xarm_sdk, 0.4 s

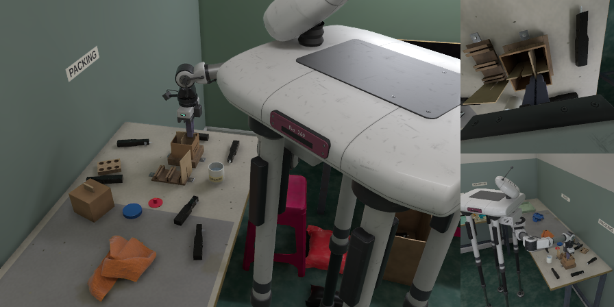R 704 -5 104, 0 0 -100, 64 -77 0, 1. Base. Camera -415 649 915, 66 -49 -57, -60 -80 -2
arm.set_servo_cartesian([704.4, -5.4, 103.5, -180.0, 0.2, 39.5])
arm.set_gripper_position(9)
base.move(0.0, 0.0, 0.0)

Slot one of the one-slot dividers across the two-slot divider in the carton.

arm.set_servo_cartesian([704.5, -5.4, 105.9, -180.0, 0.2, 39.5])
arm.set_gripper_position(1)
base.move(-0.1, -0.2, 0.0)
